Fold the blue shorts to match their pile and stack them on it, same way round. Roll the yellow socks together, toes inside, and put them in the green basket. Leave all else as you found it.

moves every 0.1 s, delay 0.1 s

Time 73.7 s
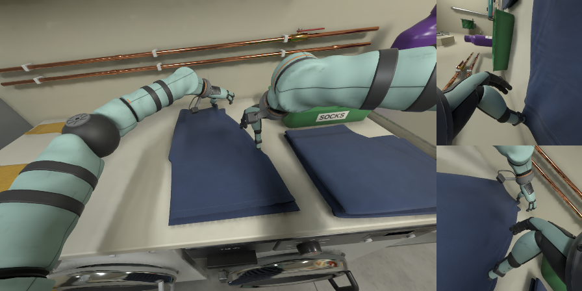C543 R518567332492600499472499596081t512490603i518589604m503590605e587515265 L500572394507579560401514494055t512495605i518427606m503427605e434541307 E515524

L508503499e510502501
L506507499e508504501
L503509499
L502508498
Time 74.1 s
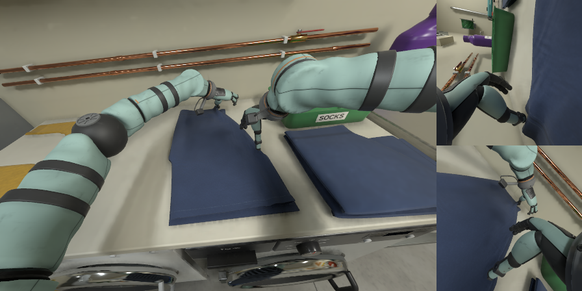C543 R518567332492600499472499596081t512490603i518589604m503590605e587516265 L503574394507579561401514494055t512495605i518427606m503427605e436542308 E515524

L501506498
R500500499
L500501498
hold
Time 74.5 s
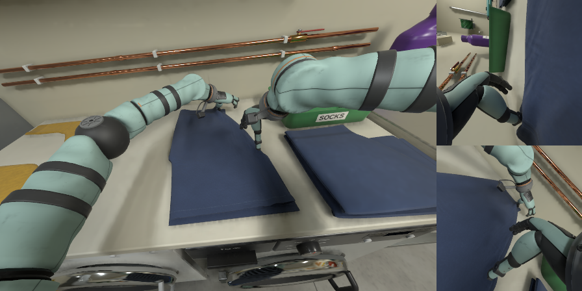C543 R518567332492600499472499596081t512490603i518589604m503590605e587515265 L503577394507579561401514494055t512495605i518427606m503427605e436543308 E515524

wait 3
L500500499
L500501499
L500502498t501500499
hold
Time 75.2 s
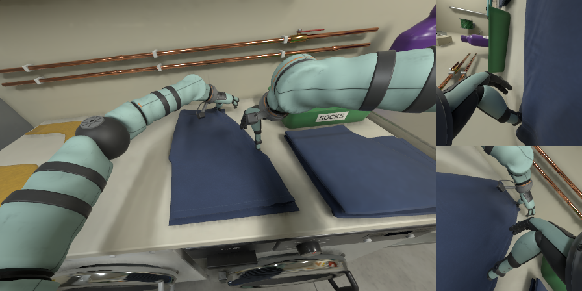C543 R518567332492600499472499596081t512490603i518589604m503590605e587516265 L503577394507579561401514494055t513494604i518427606m503427605e436543308 E515524

L500501499
L500502499
hold
hold
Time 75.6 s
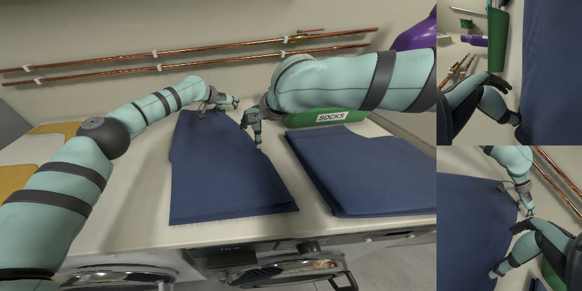C543 R518567332492600499472499596081t512490603i518589604m503590605e587516265 L503578394507579561401514494055t513494604i518427606m503427605e436544308 E515524

L500502499
hold
L499502499500500499500t501501501
L499502499
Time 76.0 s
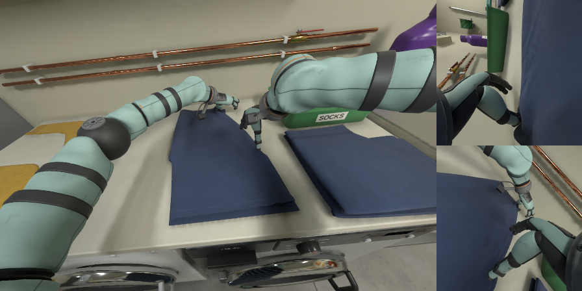C543 R518567332492600499472498596081t512490603i518589604m503590605e587516265 L503578394508579561401514494055t511494604i518427606m503427605e436544308 E515524

hold
L500502499t503501501
L500503499
hold
Lt504501500
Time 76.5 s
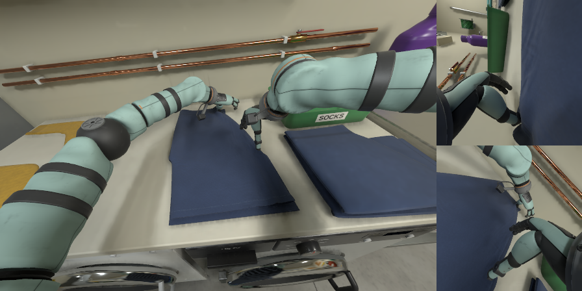C543 R518567332492600499472498596081t512490603i518589604m503590605e587516265 L503578394507579561401514494055t511494605i518427606m503427605e436544308 E515524

hold
Lt505501500
hold
Lt506501500
hold
hold
Lt507501500
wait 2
Lt507501500
hold
Lt508501500
hold
L500502499
L502498500
L503493501t508502501
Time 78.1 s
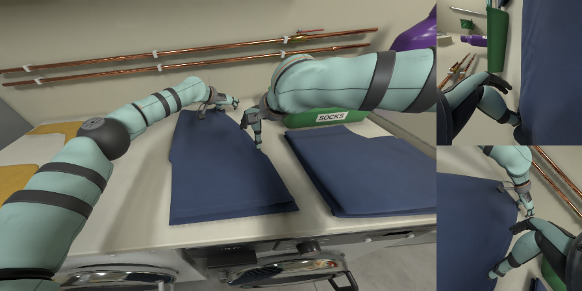C543 R518567332492600499472499596081t512490603i518589604m503590605e587516265 L504578394507579561401514494056t514495604i518427606m503427605e437544308 E515524

L504487500
L504482499t503500500
L503480499t496499500
L502482498t494498500
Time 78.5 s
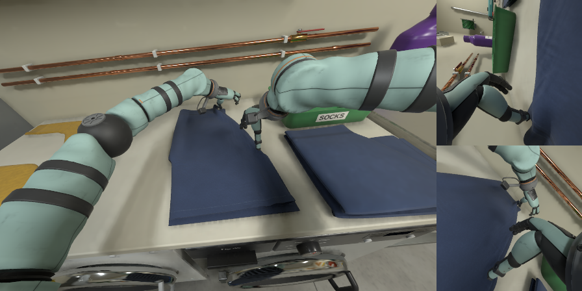C543 R518567332492600499472498596081t512490603i518589604m503590605e587515265 L505571395508579561401514494056t519496605i518427606m503427605e439541308 E515524

L502485497t494499500
L501488497
L500493498
hold
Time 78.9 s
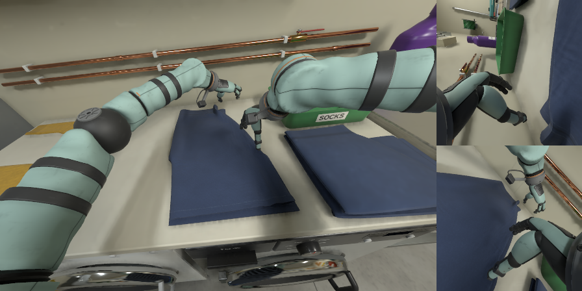C543 R518567332492600499472498596081t512490603i518589604m503590605e587515265 L506565394508579561401515494055t513495605i518427606m503427605e440538308 E515524

hold
hold
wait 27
L498497496500498500500i500499500
L496494493499496499500t499501500i500498500m500498500
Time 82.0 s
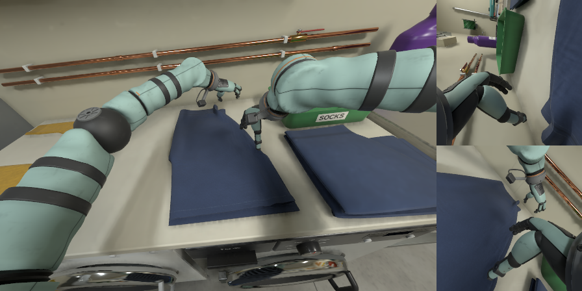C543 R518567332492600499472499596081t512490603i518589604m503590605e587515265 L506565394508579561401515493055t513495605i518427606m503427605e439538307 E515524

L494491490497495498500
R500500499500501500500 L493490488497494498500t500503500i500498500m500497500
L491488486496492497500e483481494
L489487483495491496500t500503500i500497500m500497500e482478493
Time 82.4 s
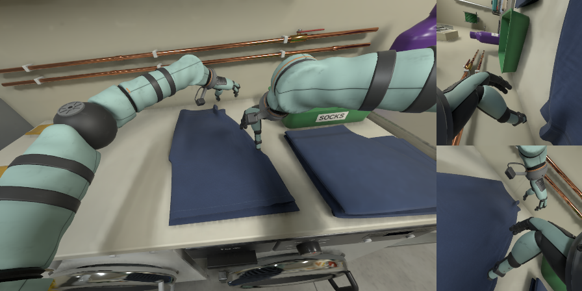C543 R518567332492600499473499596081t512490603i518589604m503590605e586515265 L503561390504581558403517484059t513496605i518425606m503425605e431531305 E515524

L488486481495490496500
R499501499 L487487479494489496500t500503500i500497500m500497500
L486490479494489496500
L486493479494488495500t500503500i500497500m500497500
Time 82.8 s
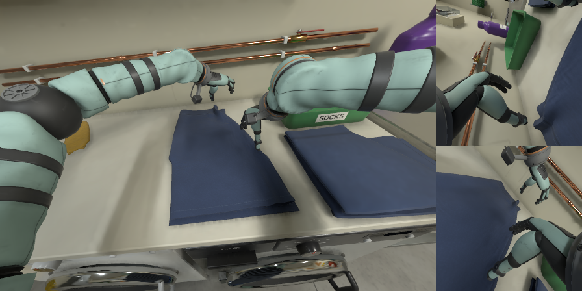C543 R517567332492600499473499596081t512490603i518589604m503590605e586516265 L496556381500586551409521465066t513500605i518422606m503421605e422521301 E515524

L486497477493487495500
R500500499 L486499476493486495500t500503500i500497500m500497500e486481486
R499501499500501500500 L485500476493485495500
L484501475492485495500t500503500i500498500m500498500
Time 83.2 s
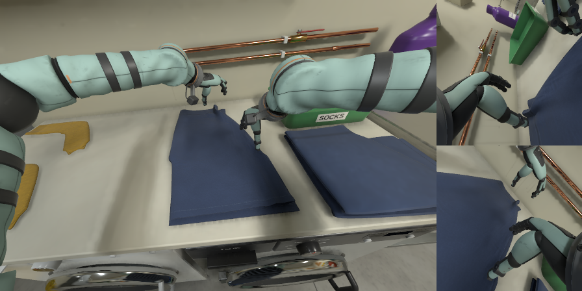C543 R517567332492600499473499596081t512490603i518589604m503590605e586516265 L490555372498590544419524447071t513502605i518419606m503419605e414513294 E515524

R499500499 L483502474492485495500
R499500499 L483503473492484495500t500502500i500498500m500498500
R499501499500501500500 L483503473492484495500
R499501499 L483503473493485495500t500502500i500498500m500497500
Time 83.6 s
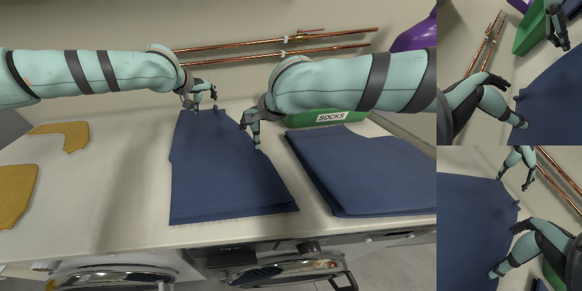C543 R517568332492600499474499597081t512490603i518589604m503590605e586515265 L482556360496595532436523427076t513505605i518416606m503417605e407510288 E515524

R499501499 L483505473493484495500
R499501500500501499500 L484506474492484495500t500502500i500498500m500497500
R499501500 L485506475492485495500
R498501499 L484506476492484495500t500502499i499498499m500498500e490496489
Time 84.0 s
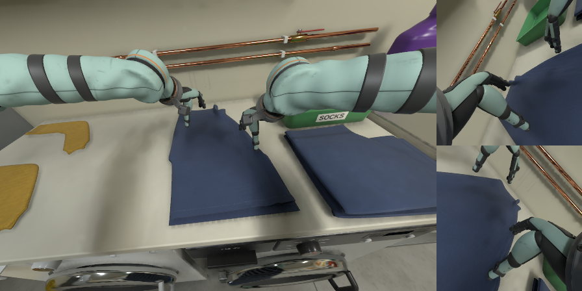C543 R516568333492600499475499597081t512490603i518589604m503590605e585515266 L474559347498598520460518410081t512507604i518415606m503414605e400509283 E515524

R498502499 L486507477493484495500e492496490
R499502499 L488508478493485495500t500502500i500496499m500498500e493499493
R499502499500501500500 L489508481492485495500e495499495
R499502499 L490509483492485495500t500502500m501498500
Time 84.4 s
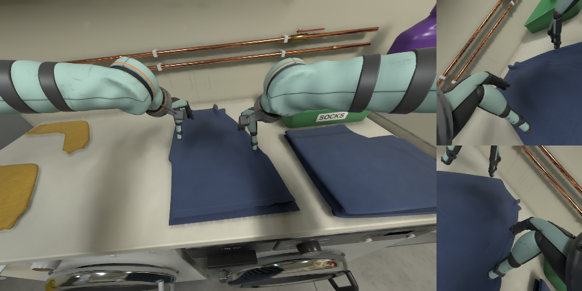C543 R516569333493600499476499597081t512490603i518589604m503590605e584515266 L468562338503600509484510402081t513509604i518414605m503412605e396508279 E515524

R500504500 L492511485494487496500i500497499
R500505500 L494513488495489498500
R499508499 L496516490496492499500m500499500
R499511499 L497519491497495500500
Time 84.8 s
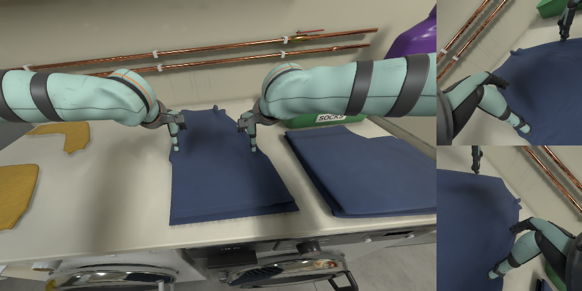C543 R515572333493600499476499597081t512490603i518589604m503590605e584517267 L465568332507600502502502400081t513511603i518411604m504411606e395509279 E515524

R499512499 L498519493498497500500
R499511499 L499517495499498500500
R500509499 L499514496499498500500
R500506499 L499510497
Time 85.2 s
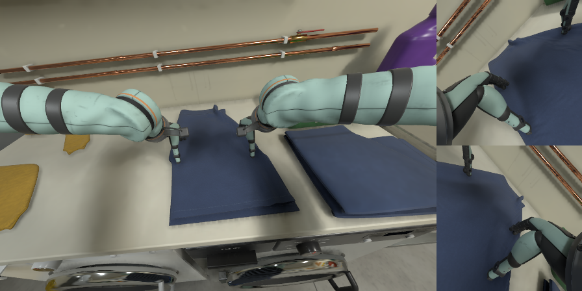C543 R515576333493600499476499597081t512490603i518589604m503590605e583519268 L465575330507600501505500400081t513510603i518411604m504410606e396510280 E515524

R500503499 L500505498500499500500
R500501499
hold
L500500499
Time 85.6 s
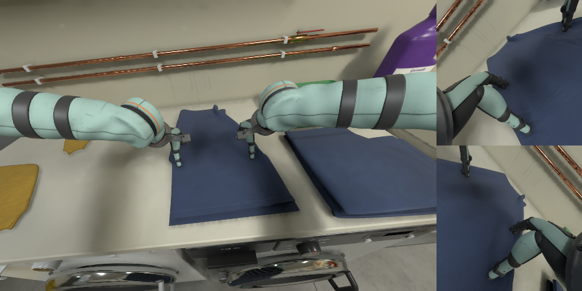C543 R515577333493600499476499597081t512490603i518589604m503590605e583519268 L464577330507600500507500400081t513511603i518411604m504410606e396511281 E515524

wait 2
R500501499
R500502499 L500501499
R500503499 L500502499
hold
R500502499 L500501499
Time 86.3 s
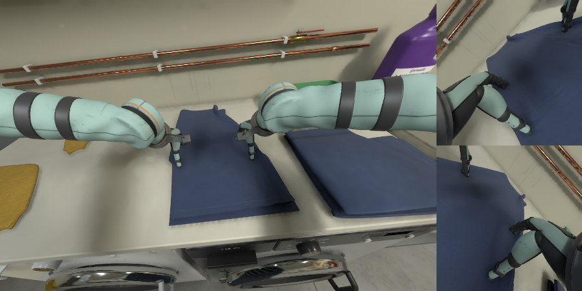C543 R515578333493600499476499597081t512490603i518589604m503590605e583520269 L464578330507600500507500400081t513511603i518411604m504410605e396511281 E515524

R500503499t501500500
L500502499
R500503499 Lm500501500
hold
R500503499t501500500 L500502500
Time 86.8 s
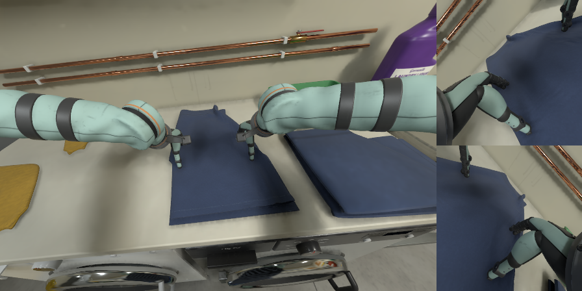C542 R515578333493600500476499597081t512489603i518589604m503590605e583520269 L464578330506600500507500400081t513510603i518411604m504410605e396511281 E515524

R500504499
hold
Rm501499501 L500502499m499501500
hold
Lm499502500
L500502500
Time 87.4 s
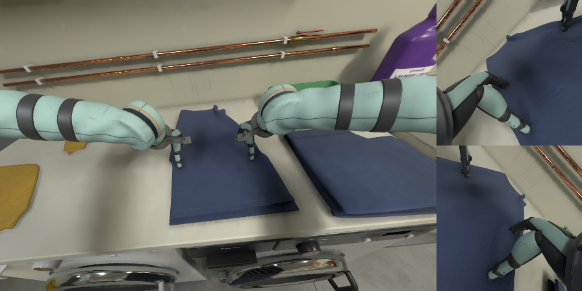C542 R515578333492600500476498597081t513489603i518589604m503590605e583520269 L465579330506600501507500400081t512511603i518411604m503410605e396511282 E515524

hold
L500502499m500502501
Rt501500499 Lt501500500
Rt501501499
hold
Rt501502500m501498501
Rt501504501
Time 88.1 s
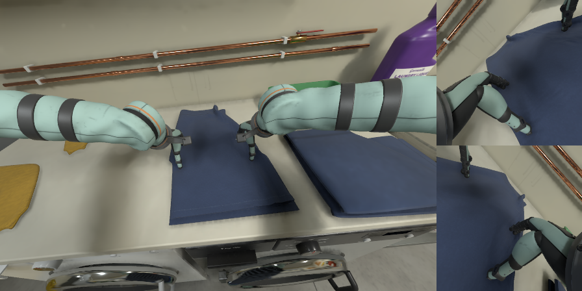C542 R515578333492600500476498597081t513490602i518589604m503590605e583520269 L465579330506600501507501400081t513511603i518411604m503410605e396511282 E515524

R500503499499500499500t501505502 Lm500503501
Rt500506502 Lt501499500
R500504500499500500500t500506502
Rt500506502i500498501m500495502 Lt500497501i500502501m500506501
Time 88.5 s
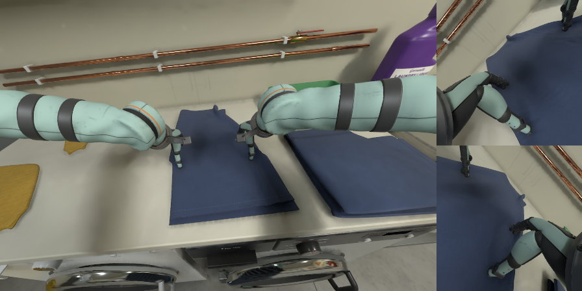C542 R515578333493600500477498597081t514493603i518589604m504590605e583520269 L465579330506600501507501400081t513510603i518411604m503410605e397511282 E515524

R500503499t500505501m500495501 Lt500497501
Rt499504502m500496501 Lt500495502m500505501
Rt499505501m500498500 L500503499t500492502i500502501m500503501
Rt499511501i500496501m500497500 Lt500482503i500508502m500506501
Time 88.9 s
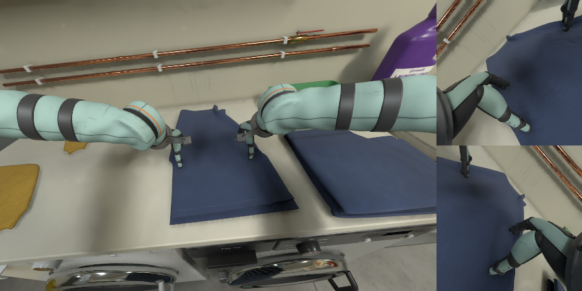C542 R515578333493600500477498597080t514496605i518587605m504589605e583520269 L465579330506600501507501400081t513507604i518413605m503410605e397511282 E515524

Rt500518501i500491503m500494501 Lt500474502i500514503m500509501
Rt500527500i500484503m500490501 Lt500470500i500516503m500511501
Rt501533497i500482502m500488501 Lt500478499i500510501
Rt502532493i499482501m500489500 L500504500t501484497i500507500m500506500
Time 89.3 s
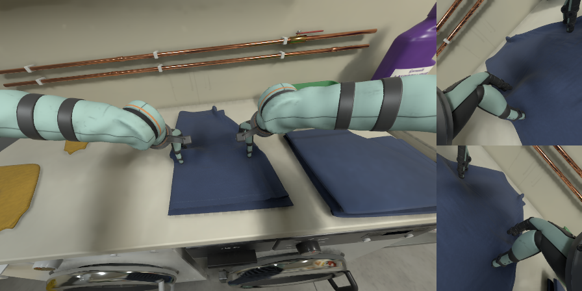C542 R515578333493600499477499597050t514515606i518574608m504583606e583520269 L465578330507600501507500400047t513483606i518427608m503420606e397511282 E515524

Rt502528490i499483499m500482498 Lt501483494i500516496m500516498
R500504500t502521490i500480494m500481497 L499503500t501490496i500511496m500514499
R501504499t500504497i500488496m500488498 Lt500500499i500506496m500508499
Rt498479506i500506499m500504501 Lt499518503i500491499m500495501
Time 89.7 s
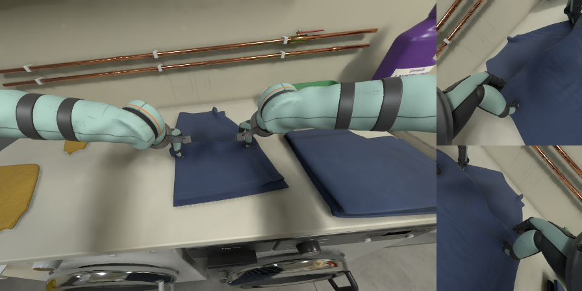C543 R515578333493600500477498597009t515540598i518559606m504564604e583520269 L465578330507600501507500400024t514472602i518438605m504433605e396511282 E515524

Rt497462507i500519500m500515502 Lt498528503i500483501m500488501
Rt498461505i500521500m500516502 Lt499527501i500483500m500488501
Rt499466499i500520498m500514500 Lt499523499i500486499m500489500
Rt500475496i500510499m500509500 Lt500516497i500491498
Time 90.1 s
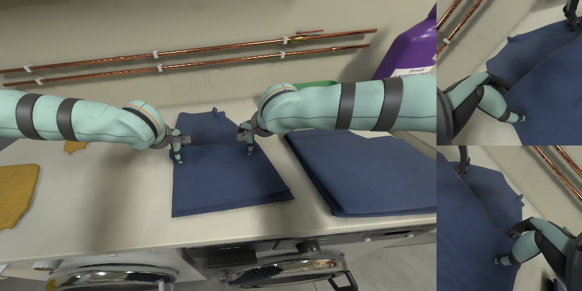C542 R515578333493600500477499597064t513503605i518579606m504578605e583520269 L464578330507600501507500400066t513499605i518420606m504422605e396511282 E515524

Rt500483495i500502499m500507499 Lt500511498i500498500m500494500
Rt500501500i500495501m500499500 Lt500504499m500498500
Rt500518503i500489501m500494500 L500503499t500488502i500508501m500504500
R500503500t501530503i500485501m500489500 Lt500477502i500513501m500508500
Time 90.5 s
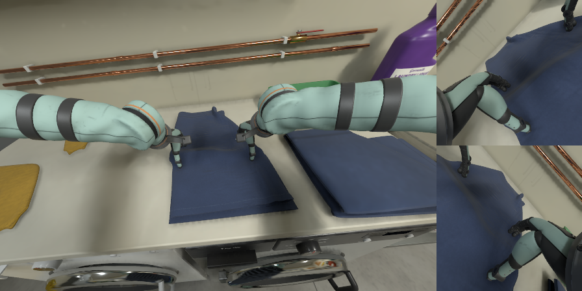C542 R515578333493600500477498597074t513494603i518579605m504581605e583520269 L464579330506600501507500400076t513507604i518419605m504419605e396511282 E515524

R500504499t501527501i500486500 Lt501468501i499518501m500511500
Rt501523499i500488500m500491500 Lt501469498i499518500m500512500
Rt500514498i500492499m500493500 Lt501475495i500516498m500511499
Ri500493499m500492500 Lt501484495i500514497m500512499
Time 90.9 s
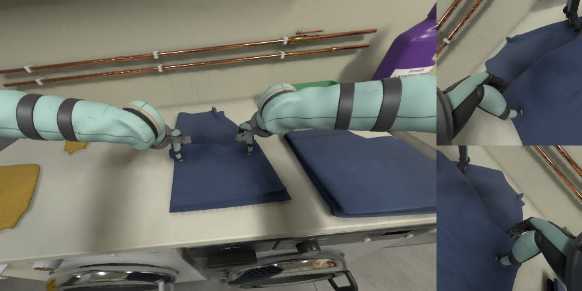C542 R515578333493600499477499597036t513518605i518565606m504570604e583520269 L465579330507600501507500400029t514475604i517436606m504432604e396511282 E515524

Rt500501499i500498499m500496500 L500503500t500498498i500506498m500505500
R501504500t500490501i500506500m500503501 Lt499514502i500494500m500495501
Rt499484501i500512500m500508501 Lt499525503i500485501m500488502
Rt499483501i500513500m500509501 Lt499525503i500484501m500487502
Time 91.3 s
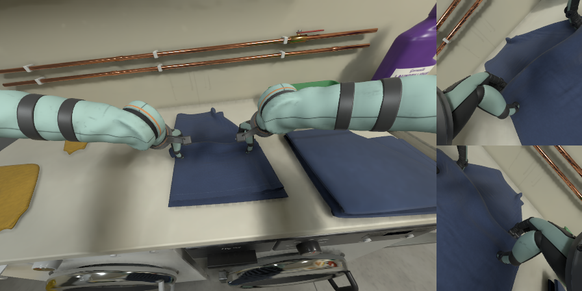C542 R515578333493600500477499597040t513516604i518567605m504569605e583520269 L465579330507600501507500400033t513480604i517436605m504433604e396511282 E515524

Rt499484500i500511500m499508501 Lt499521500i500486500m500489501
Rt500488499i500505500m499506500 Lt500516499i500490499m499491500
Rt500491499i500501500m499505500 Li500495499
Rt500499500i500497500m500501501 Lt500502500i500502500m499499501
